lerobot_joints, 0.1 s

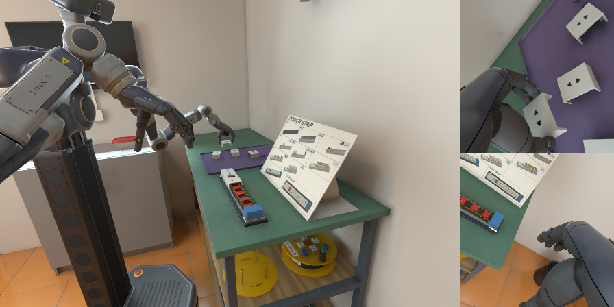R joints 85 81 -42 134 94 -100 35, 322 -260 313, 0 0 -100, 98 17 0, 96, tips 15 -12 123, 21 106 124, 4 106 125, -13 107 122, -28 104 102. L joints 84 38 -56 92 25 -74 -7, 439 536 78, -7 20 -98, -95 -31 0, 49, tips 15 -14 125, 23 -79 125, 6 -79 125, -10 -41 57, -22 -41 52. Torso joints 559. Base. Camera 484 -765 454, -2 95 -33, 100 0 -6
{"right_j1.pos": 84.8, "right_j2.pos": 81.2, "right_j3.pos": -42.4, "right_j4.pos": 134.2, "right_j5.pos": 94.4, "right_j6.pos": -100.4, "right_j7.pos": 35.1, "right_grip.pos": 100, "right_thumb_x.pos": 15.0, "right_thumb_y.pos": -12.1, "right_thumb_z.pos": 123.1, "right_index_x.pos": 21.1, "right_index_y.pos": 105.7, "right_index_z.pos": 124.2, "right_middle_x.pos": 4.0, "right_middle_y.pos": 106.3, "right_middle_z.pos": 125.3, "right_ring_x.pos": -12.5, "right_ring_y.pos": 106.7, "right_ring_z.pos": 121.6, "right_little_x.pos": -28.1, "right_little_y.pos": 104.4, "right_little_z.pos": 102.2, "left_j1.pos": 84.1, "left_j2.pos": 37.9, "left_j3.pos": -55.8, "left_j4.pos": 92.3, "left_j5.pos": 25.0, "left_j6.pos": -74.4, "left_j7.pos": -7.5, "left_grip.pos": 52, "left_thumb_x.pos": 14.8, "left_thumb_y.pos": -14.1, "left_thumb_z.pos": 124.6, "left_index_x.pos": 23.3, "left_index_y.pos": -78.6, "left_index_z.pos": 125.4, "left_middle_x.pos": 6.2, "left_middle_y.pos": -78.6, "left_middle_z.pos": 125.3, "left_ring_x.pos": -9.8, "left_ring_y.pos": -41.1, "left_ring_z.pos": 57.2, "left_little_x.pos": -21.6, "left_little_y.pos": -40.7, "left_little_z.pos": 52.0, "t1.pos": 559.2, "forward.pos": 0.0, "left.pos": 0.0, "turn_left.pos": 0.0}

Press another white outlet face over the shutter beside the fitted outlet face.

{"right_j1.pos": 84.9, "right_j2.pos": 81.1, "right_j3.pos": -42.4, "right_j4.pos": 134.2, "right_j5.pos": 94.4, "right_j6.pos": -100.4, "right_j7.pos": 35.0, "right_grip.pos": 100, "right_thumb_x.pos": 14.9, "right_thumb_y.pos": -12.0, "right_thumb_z.pos": 123.1, "right_index_x.pos": 21.1, "right_index_y.pos": 105.6, "right_index_z.pos": 124.3, "right_middle_x.pos": 3.9, "right_middle_y.pos": 106.3, "right_middle_z.pos": 125.3, "right_ring_x.pos": -12.6, "right_ring_y.pos": 106.7, "right_ring_z.pos": 121.6, "right_little_x.pos": -28.1, "right_little_y.pos": 104.3, "right_little_z.pos": 102.2, "left_j1.pos": 83.2, "left_j2.pos": 37.7, "left_j3.pos": -55.9, "left_j4.pos": 95.1, "left_j5.pos": 24.0, "left_j6.pos": -76.9, "left_j7.pos": -5.5, "left_grip.pos": 36, "left_thumb_x.pos": 18.1, "left_thumb_y.pos": -55.4, "left_thumb_z.pos": 111.6, "left_index_x.pos": 21.6, "left_index_y.pos": -55.8, "left_index_z.pos": 120.5, "left_middle_x.pos": 5.2, "left_middle_y.pos": -56.7, "left_middle_z.pos": 118.4, "left_ring_x.pos": -9.8, "left_ring_y.pos": -41.7, "left_ring_z.pos": 56.4, "left_little_x.pos": -21.5, "left_little_y.pos": -41.5, "left_little_z.pos": 51.0, "t1.pos": 559.2, "forward.pos": 0.0, "left.pos": 0.1, "turn_left.pos": 0.0}
